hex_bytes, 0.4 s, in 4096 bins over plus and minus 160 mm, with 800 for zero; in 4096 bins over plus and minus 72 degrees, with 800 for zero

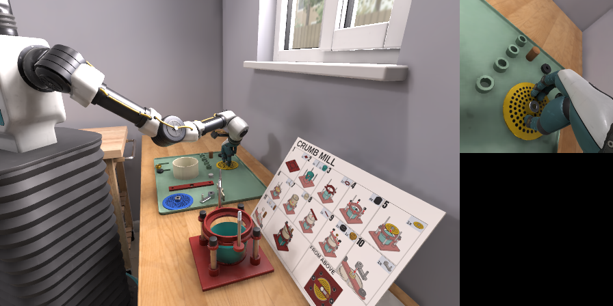R -9 467 1095, 0 100 0, -31 0 95, 36, tips 15 21 125, 24 72 126, 6 72 125, -10 40 66, -21 39 60. Base. Camera 490, 0 36 93, 100 -1 0

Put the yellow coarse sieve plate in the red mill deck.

7FF803806800800800DCF7FE8B6800800766800800765801800800800800800800800800800
